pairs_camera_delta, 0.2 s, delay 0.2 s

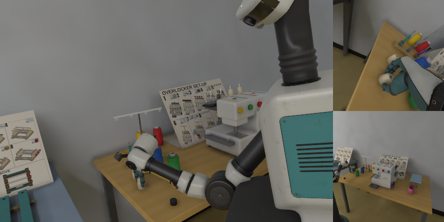R -107 295 1039, 10 96 25, -35 -20 92, 31, tips 15 24 125, 24 70 126, 6 69 126, -10 40 66, -22 39 60. Base. Camera 1277, -10 -96 -25

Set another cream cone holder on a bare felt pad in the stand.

position x=+0 y=+0 z=+0 grip=-20 thumb thumb_x=+1 thumb_y=+9 thumb_z=-2 index index_x=-1 index_y=-6 index_z=-1 middle middle_x=+0 middle_y=-7 middle_z=-2 ring ring_x=+0 ring_y=+0 ring_z=-1 little little_x=+1 little_y=+0 little_z=-1 | base forward=+0 left=+0 turn_left=+0.0
